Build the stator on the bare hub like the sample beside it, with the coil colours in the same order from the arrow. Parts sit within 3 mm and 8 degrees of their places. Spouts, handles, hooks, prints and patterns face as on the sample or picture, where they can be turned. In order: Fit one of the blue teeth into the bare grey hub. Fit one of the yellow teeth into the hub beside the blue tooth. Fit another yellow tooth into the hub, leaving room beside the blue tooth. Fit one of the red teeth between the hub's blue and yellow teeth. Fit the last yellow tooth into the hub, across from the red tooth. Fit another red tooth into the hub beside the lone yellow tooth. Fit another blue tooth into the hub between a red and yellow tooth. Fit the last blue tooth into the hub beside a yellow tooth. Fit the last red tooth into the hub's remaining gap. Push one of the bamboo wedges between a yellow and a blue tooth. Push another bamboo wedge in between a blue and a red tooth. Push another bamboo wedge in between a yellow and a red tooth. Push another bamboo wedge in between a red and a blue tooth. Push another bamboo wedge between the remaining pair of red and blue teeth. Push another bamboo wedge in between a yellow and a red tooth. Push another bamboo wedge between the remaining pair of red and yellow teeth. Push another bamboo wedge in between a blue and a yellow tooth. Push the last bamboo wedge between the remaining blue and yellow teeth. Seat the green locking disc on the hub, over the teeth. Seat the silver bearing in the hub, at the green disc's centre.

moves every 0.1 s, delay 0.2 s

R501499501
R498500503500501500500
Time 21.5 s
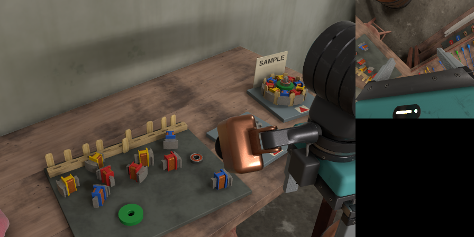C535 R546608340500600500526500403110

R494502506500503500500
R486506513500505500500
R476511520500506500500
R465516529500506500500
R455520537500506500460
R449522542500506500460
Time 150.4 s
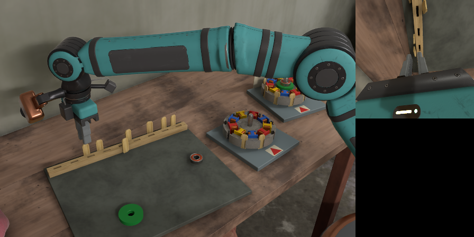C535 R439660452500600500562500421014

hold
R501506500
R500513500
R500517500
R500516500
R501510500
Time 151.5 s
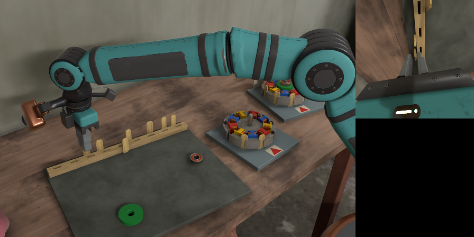C535 R438666452500600500562500421014

hold
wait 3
R501498500
R501493500
R501486500
R502473500500498500500
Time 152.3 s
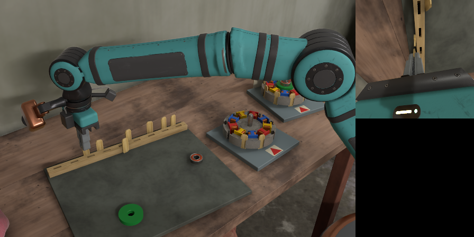C535 R438666452500600500562500421003

R503460500500496500500
R510451501500490500500
R519448502500484500500
R535453505500479500500
R550461508500477500500
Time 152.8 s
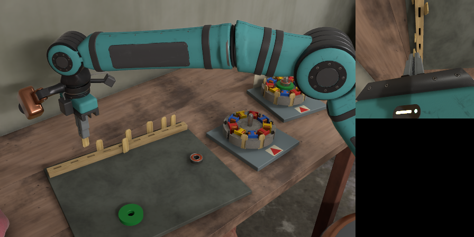C535 R440653453500600500568500427003

R562472510500476500500
R569481511500476500500
R572490512500476500500
R573497512500477500500
R574501512501477500500
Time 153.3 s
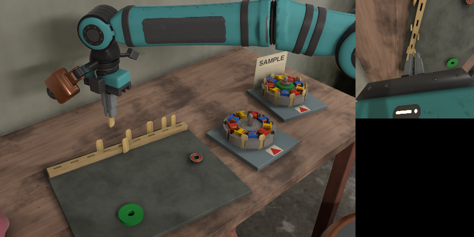C535 R463642456499600500588500453003

R574504512501477499500
R574506512501476499500
R574508512500476499500
R573510512500476500500
R573510512500476500500
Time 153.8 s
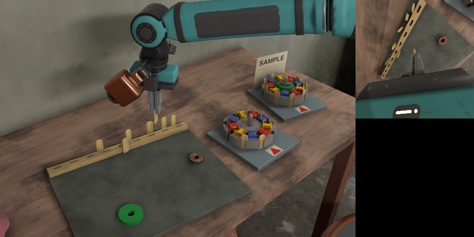C535 R491644461500600500599500484003

R573511512500476500500
R573512512500476499500
R570513511500476499500
R565514510500477499500
R555515509500477499500
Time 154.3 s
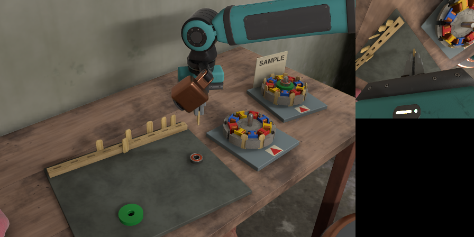C535 R520649466499600500599501517003

R545515507500477500500
R530514505501479500500
R518511503501484500500
R509507501501490499500
R504503500500495499500
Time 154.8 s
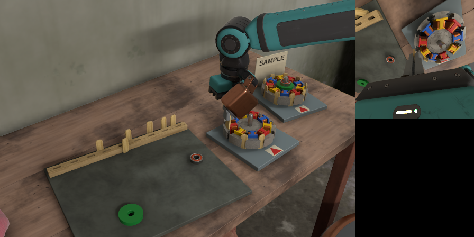C535 R536655469499600500589501545003

hold
hold
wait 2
R501500499
R501502499
R501503499
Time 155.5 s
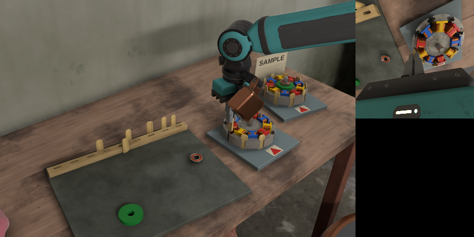C535 R537656469500600500587500549003

R501504499
R501505499
R501505500
R501505500
R501505500
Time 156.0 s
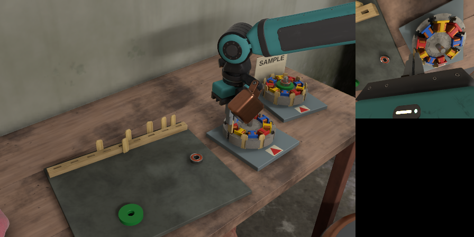C535 R537658469500600500587500549003

R501506499
R501507499
R501508499
R501509499
R501509499
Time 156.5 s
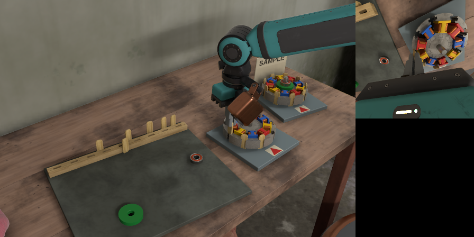C535 R537660469500600500587500549003

R501509499
hold
hold
hold
hold
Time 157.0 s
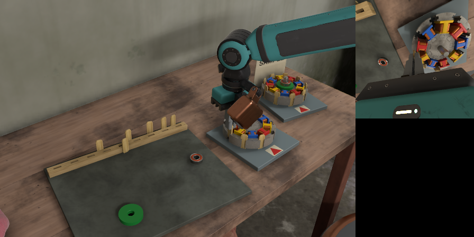C535 R537662469500600500587500549002

R501500500
R501499500500500500512
R501498500
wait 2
R501497499
R501491499
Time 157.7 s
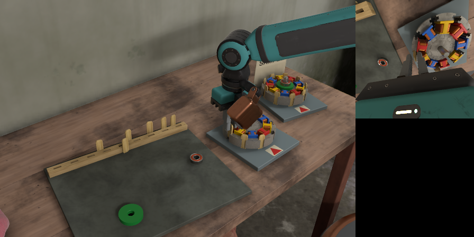C535 R537662469500600500587500549014

R501485499
R501480499
R501481499
R498486498
R495492496
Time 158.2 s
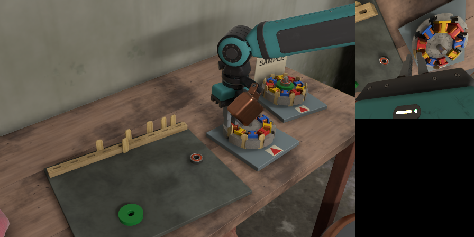C535 R537658469500600500587500549014

R494498496
R496503496
R498506498
R500509498
R500510499
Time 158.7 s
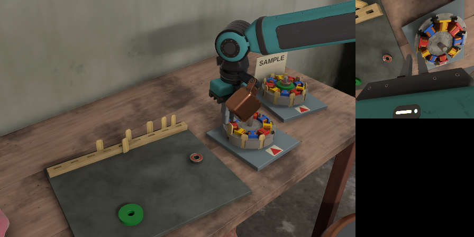C535 R535657468500600500587500549014

R501511499
R501511500
R501512500
R501514500
R501513499
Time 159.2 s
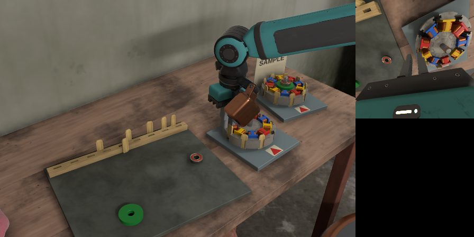C535 R535660468500600500587500549014

R501510499
R501507499
hold
hold
R501501499
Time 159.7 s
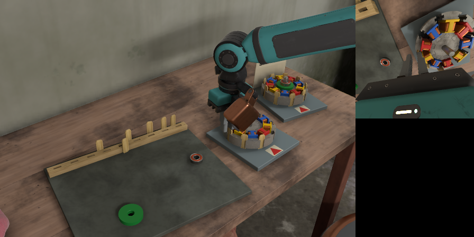C535 R535663468501600500587499549015

R501497499
R500492499499504501500
R497487499500509501500
R485483497500516501500
R472482496500521501500
R458485494500524500500
R451489492500525500500
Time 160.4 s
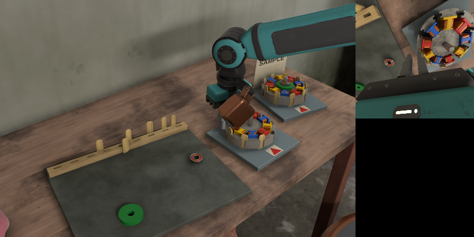C535 R531659467500600500593500537015

R446493491500525500500
R445496491500526501500
R444498491500526501500
R444500492500526501500
R444501492500525501500
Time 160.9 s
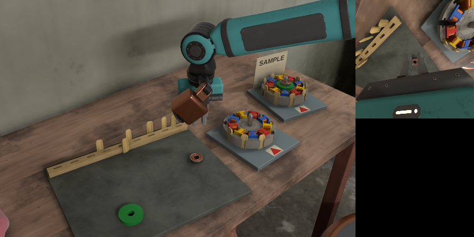C535 R510656465500600500600500502015

R444502492500525501500
R445502491500526501500
R445503491500526500500
R445503492500526500500
R444503492500525501500
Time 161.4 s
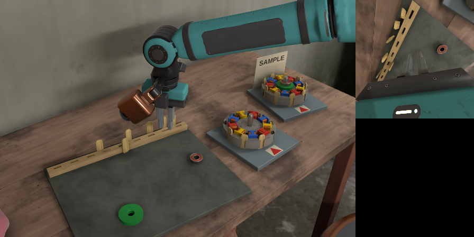C535 R488657462500600500594500467015

R444502492500525501500
R444502492500526501500
R444502491500526501500
R445503491500526501500
R450502492500525500500
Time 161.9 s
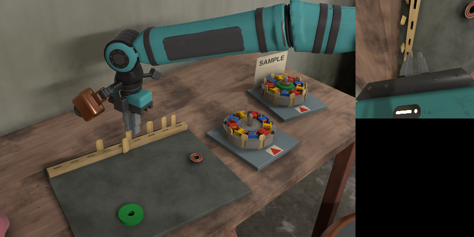C535 R465659459500600500577500436015

R456501494500525500500
R467500495500525500500
R478500496500525501500
R488499497501518501500
hold
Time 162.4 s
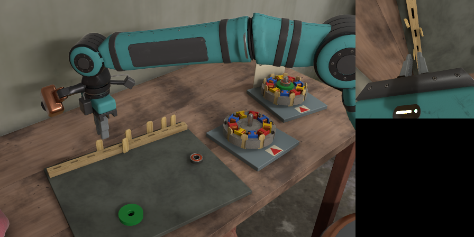C535 R448660457501600500551499414015

hold
R501499500500501500500
hold
hold
R501506500500497500500
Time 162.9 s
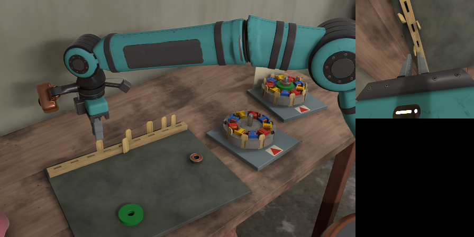C535 R447660456500600500543500410014

R500513500500495500500
R500517500500494500500
R500516500
R501510499
R502505499
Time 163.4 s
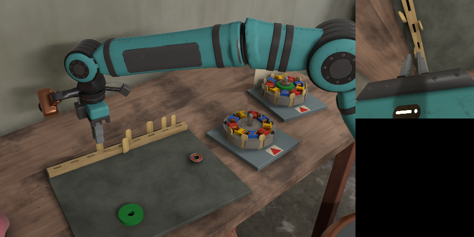C535 R447665457500600500547500412014

hold
hold
hold
R501498500500500501485
hold
hold
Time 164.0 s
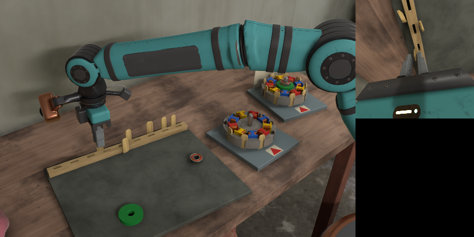C535 R447667456500600500548500412014

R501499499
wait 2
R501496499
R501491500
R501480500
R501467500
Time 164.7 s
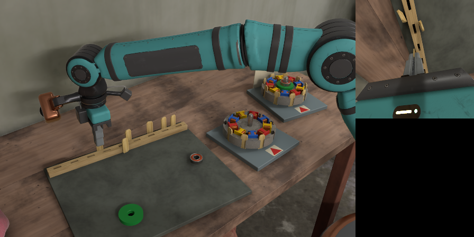C535 R447666456500600500548500412003

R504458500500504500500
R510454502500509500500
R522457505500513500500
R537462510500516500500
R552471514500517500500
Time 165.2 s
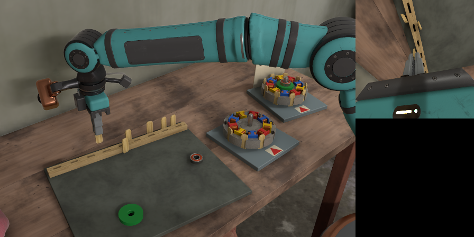C535 R448654457500600500543500410003

R562480517500518500500
R567487519500518500500
R570492520500518499500
R571494520500517499500
R571496520501517499500
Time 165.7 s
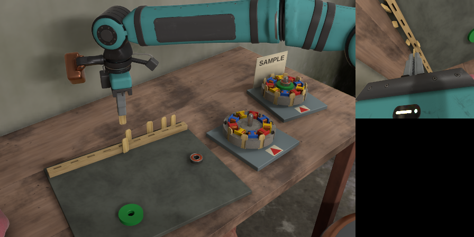C535 R469645463499600500521500402002

R571496520501517500500
R571496520501518500500
R571496520500518500500
R571497520500518499500
R571498520500517499500
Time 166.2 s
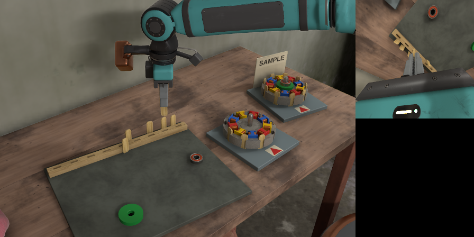C535 R496643471499600500497500400002

R571498520500517499500
R571499521500517500500
R571499521500518500500
R571501520501518500500
R571502520501518499500
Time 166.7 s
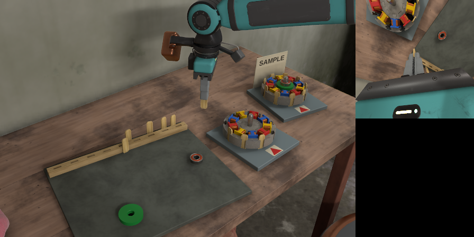C535 R524643479499600499473499404002

R569505520501517499500
R567507519500517499500
R561511517500517500500
R552514515500518500500
R539518511501516500500
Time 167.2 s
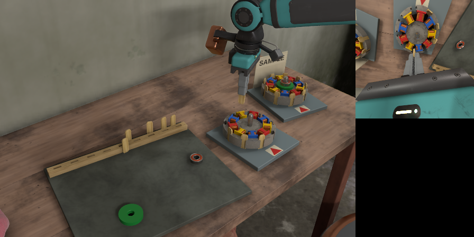C535 R551645487500600499451499413002

R524523507501512499500
R512523503501508499500
R505520500
R502513500
hold
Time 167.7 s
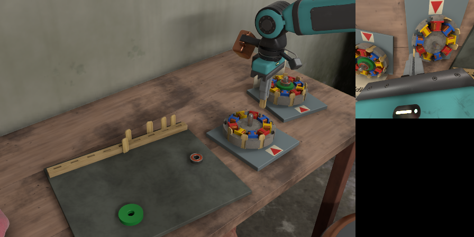C535 R563653491500600500436500423002

hold
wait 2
R501500499
R501501500
R501503500
R501504500
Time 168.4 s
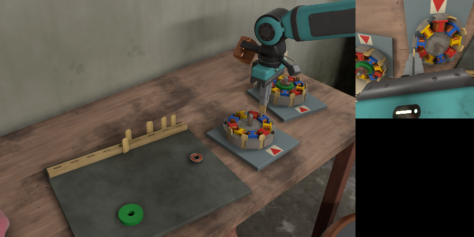C535 R563656491500600500435500424002

R501505499
R501506499
R501506499
R501507499
R501508499
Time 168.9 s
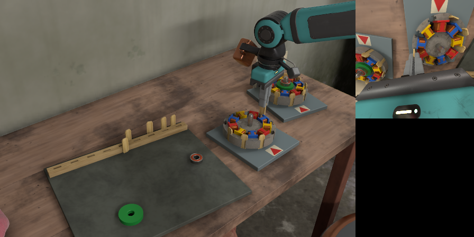C535 R563658491500600500435500424002

R501508499
R501509500
R501509500
R501509500
hold
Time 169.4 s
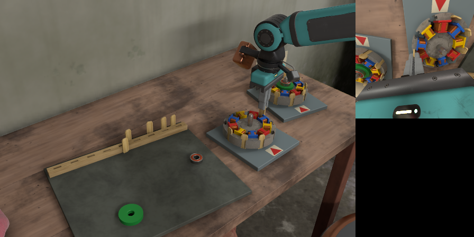C535 R563661491500600500435500424002

hold
hold
hold
R501500499
R501499499500500500512
R501498499
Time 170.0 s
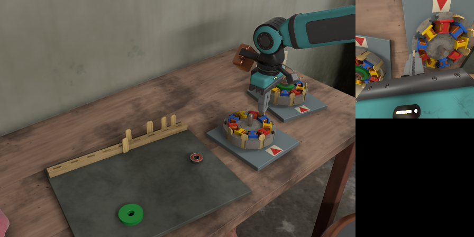C535 R563662491500600500435500424002

hold
R501498500
R501497500
R501492500
R501487499
R501483499
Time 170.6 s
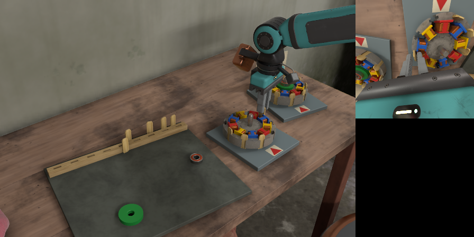C535 R563662491500600500435500424014

R501484500
R504488502
R506493504
R507498505
R505502504
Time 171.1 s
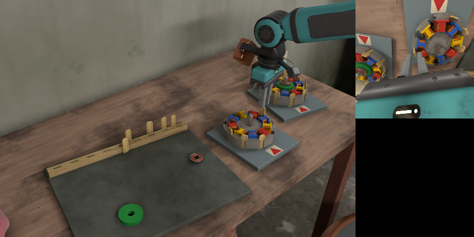C535 R564657491500600500435500424014

R503507503
R502510501
R502512500
R502513499
R501515499
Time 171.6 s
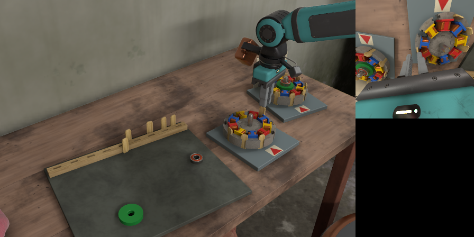C535 R565659493500600500435500424015

R501516499
R501513500
hold
hold
hold
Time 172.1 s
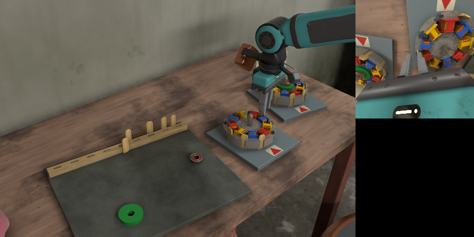C535 R565663493500600500435500424015

R501501500
R501497500
R500493499500498500500
R498489498500495500500
R488485494500489500500
R476484490501484500500
R459487485500480500500
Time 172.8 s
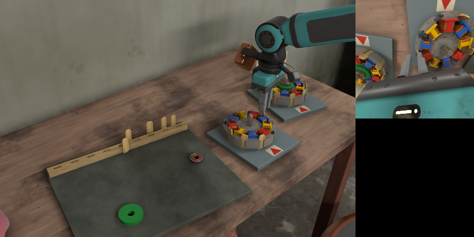C535 R564661492500600500437500422014

R446490480500479500500
R437494477500479500500
R433496476500479501500
R432498475500479501500
R431500475500479501500
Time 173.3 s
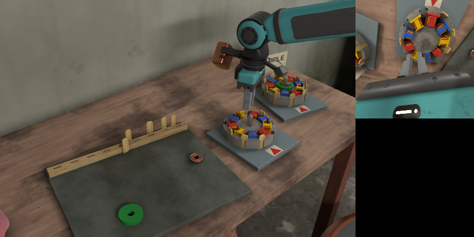C535 R546657486501600500460501408014

R431501474500479501500
R431502474499479501500
R431502474499479501500
R431502475499479500500
R431502475500479500500
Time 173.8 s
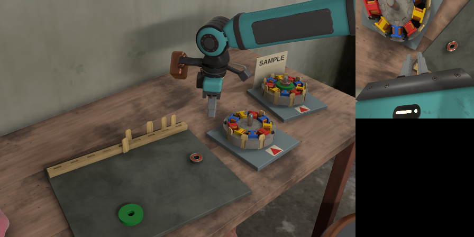C535 R519658477500600500488500401014

R430502475500479501500
R430501474500479501500
R431501475500479501500
R434501476500479501500
R438502477499479501500
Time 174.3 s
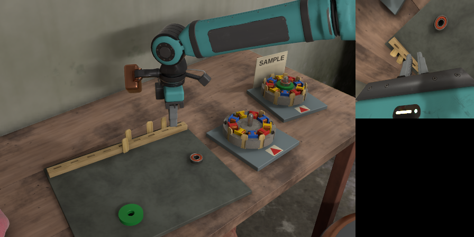C535 R491659467500600500516500401014

R447501480499479501500
R456501483499479500500
R469500488500479500500
R479499492500480501500
R489498495500485501500
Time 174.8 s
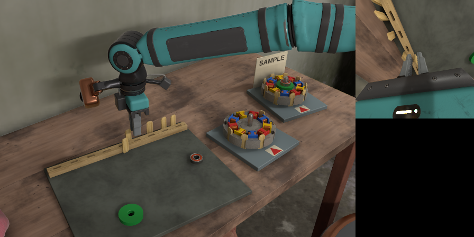C535 R469660459500600500544500410014

hold
R499499499
hold
hold
hold
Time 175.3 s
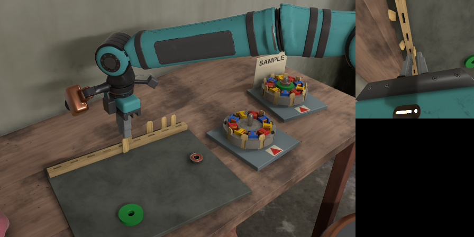C535 R464660458500600500558500418014

R501499499500496500500
R501500499500491500500
R500500499500487500500
R500502499500487500500
R500506500500490500500
R501512500
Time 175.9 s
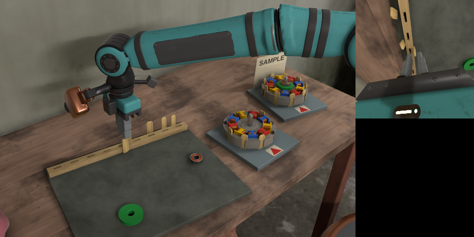C535 R464661458500600500565500424014

R501515500
R502514499
R502509499
R501504499
hold
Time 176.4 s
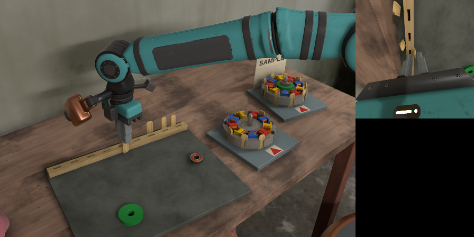C535 R464666458500600500570500429014

hold
R501498500500500500485
hold
hold
hold
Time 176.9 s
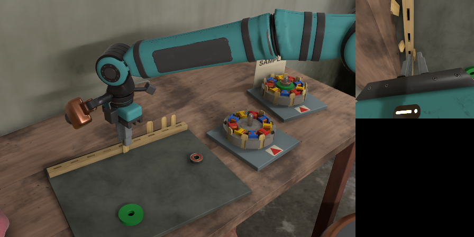C535 R464667458500600500570500429003

R501499499
hold
R501496499
R501491499
R501480500
R501468500
R505458501500498501500
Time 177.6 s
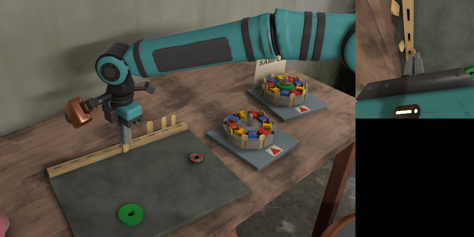C535 R464665458500600500570500429003

R511454502500494501500
R523457506500491500500
R538464511500489500500
R552473516500488500500
R562482520500488500500
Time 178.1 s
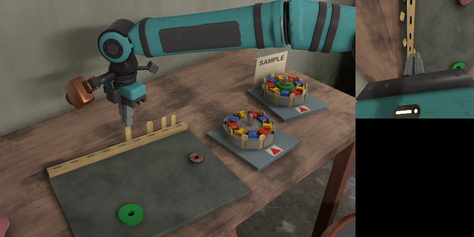C535 R469649459500600500575500434003

R567489521501488500500
R569497522501488499500
R570501522501488499500
R570505522500487499500
R570507522500488500500
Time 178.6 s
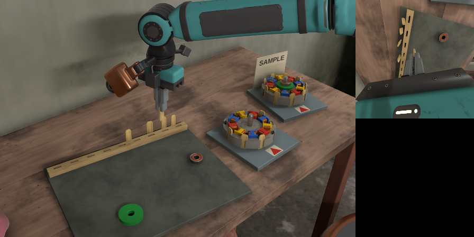C535 R495645468500600500585500448003

R569509522500488500500
R568511521500488500500
R564513520500488500500
R557514518500488499500
R547515515501488499500
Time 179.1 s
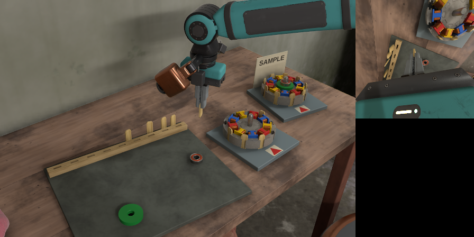C535 R521650476499600500593501463003

R535514511501488499500
R523513506501487500500
R513509503500490500500
R506505501500493500500
hold
